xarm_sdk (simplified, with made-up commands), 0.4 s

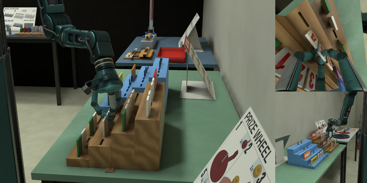R 283 -397 111, 3 8 -100, -18 98 7, 9, tips 0 -14 153, 10 6 151, -12 7 153. Base. Camera 143 -1437 519, 21 93 -30, 97 -22 -1
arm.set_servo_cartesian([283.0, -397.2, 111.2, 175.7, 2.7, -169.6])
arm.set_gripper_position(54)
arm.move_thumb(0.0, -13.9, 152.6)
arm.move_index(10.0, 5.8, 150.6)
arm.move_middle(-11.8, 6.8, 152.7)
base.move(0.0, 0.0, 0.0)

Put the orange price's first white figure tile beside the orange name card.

arm.set_servo_cartesian([283.0, -397.5, 136.2, 175.7, 2.7, -169.6])
arm.set_gripper_position(0)
arm.move_thumb(0.0, -9.3, 150.9)
arm.move_index(2.7, 1.2, 146.5)
arm.move_middle(-5.8, 3.7, 150.0)
